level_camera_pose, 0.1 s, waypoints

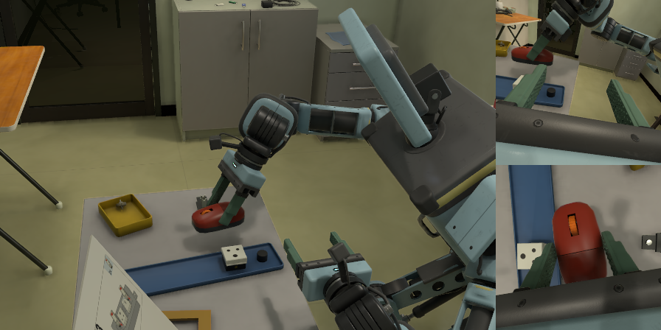R -43 651 974, -47 86 -22, -43 -1 90, 60. L 133 599 798, -29 1 96, 96 1 29, 80. Camera 734, 1 48 88, 100 -3 0
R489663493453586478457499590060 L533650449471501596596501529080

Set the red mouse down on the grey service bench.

R484666496449585489478500598050 L533650450471501596596500529080
